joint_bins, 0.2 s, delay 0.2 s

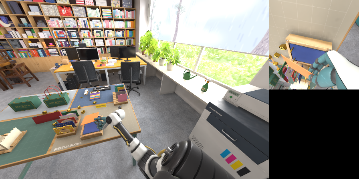R joints 14 10 101 41 -70 155, 588 -189 135, 85 53 0, -7 11 -99, 0, tips 15 39 125, 24 54 125, 6 53 126, -10 41 61, -22 40 55. Torso joints 428. Base. Head -46 32. Camera 56 -68 712, 59 -60 -54, -72 -70 0

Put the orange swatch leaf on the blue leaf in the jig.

127 128 128 128 130 128 0 128 128 128 128 128 128 128 128 128 128 128 128 128 128 128 128 128 128 128 128 128
